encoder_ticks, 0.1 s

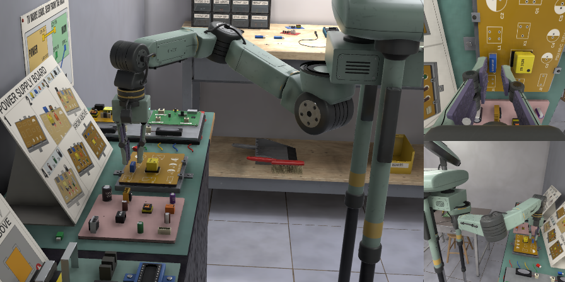R joints 44 107 -82 106 -72 93 -28, 685 97 66, 0 0 -100, -100 -4 0, 21. Torso joints 617. Base. Camera 374 1487 669, 8 -93 -37, -100 -9 2
2545,3261,1118,3255,1234,3107,1728,21,617,0,0,2048

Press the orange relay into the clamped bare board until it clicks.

2513,3267,1148,3270,1250,3128,1650,28,617,0,0,2048
